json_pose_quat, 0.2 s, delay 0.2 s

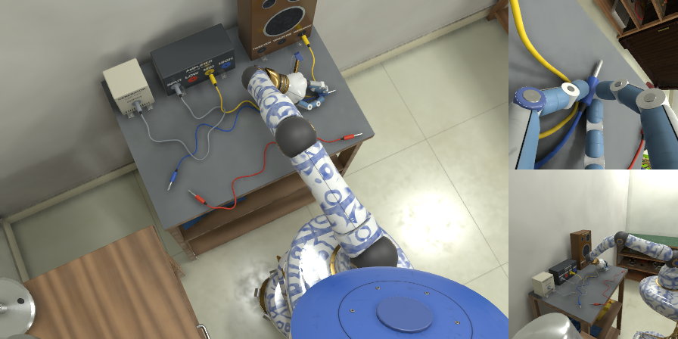R 580 -116 19, -20 -78 -59, -92 -6 40, 11, tips 0 -14 146, 10 6 145, -12 9 146. Base. Camera -1 332 1570, 27 -11 -96, -36 -93 0
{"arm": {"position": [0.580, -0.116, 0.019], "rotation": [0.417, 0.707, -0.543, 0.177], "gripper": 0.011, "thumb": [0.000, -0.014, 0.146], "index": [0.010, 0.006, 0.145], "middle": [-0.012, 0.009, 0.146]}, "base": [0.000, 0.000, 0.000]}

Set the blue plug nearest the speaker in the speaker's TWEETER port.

{"arm": {"position": [0.578, -0.114, 0.040], "rotation": [0.419, 0.708, -0.541, 0.174], "gripper": 0.000, "thumb": [0.000, -0.010, 0.145], "index": [0.007, 0.004, 0.144], "middle": [-0.005, 0.003, 0.143]}}
